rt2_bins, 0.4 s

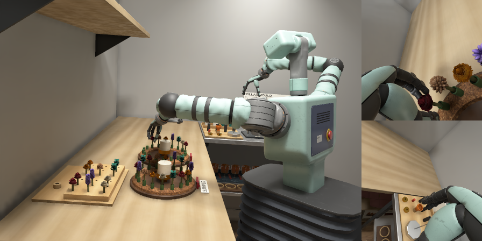R 457 -364 310, 0 0 -100, 100 0 0, 81, tips 13 -10 103, 18 89 104, 3 90 105. L 669 161 75, 10 16 -98, -98 19 -7, 29, tips 13 -19 105, 20 -60 105, 5 -60 105. Base. Camera -383 1085 454, 67 -71 -20, -72 -69 7

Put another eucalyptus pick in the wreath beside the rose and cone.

0 128 128 128 128 128 128 0 128 128 128 128 128 128 128 128 128 117 149 158 126 129 132 163 128 128 128 128 128 128 128 128 128 128 128 128
